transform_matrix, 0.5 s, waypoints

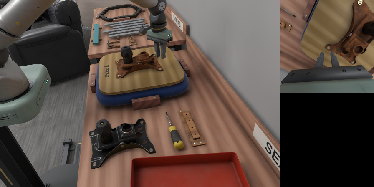R 654 156 156, 1 0 -100, -61 79 -1, 22. Base. Camera 492 -770 624, 4 81 -58, 99 -13 -11
matrix: -0.790 -0.613 0.006 0.654 -0.613 0.790 -0.004 0.156 -0.003 -0.007 -1.000 0.156; gripper: 0.022
base: 0.000 0.000 0.000

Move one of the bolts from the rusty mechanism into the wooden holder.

matrix: -0.684 -0.730 0.005 0.653 -0.730 0.684 -0.003 0.163 -0.001 -0.006 -1.000 0.095
